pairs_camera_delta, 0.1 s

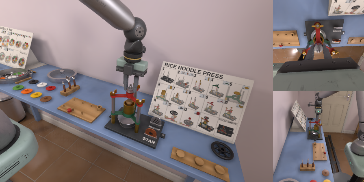R -25 -12 566, -9 85 51, 93 25 -26, 29. Base. Camera 490, 9 -85 -51

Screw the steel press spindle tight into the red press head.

position x=+1 y=+1 z=+0 rotation rx=-2.8 ry=+24.1 rz=+15.0 grip=-29
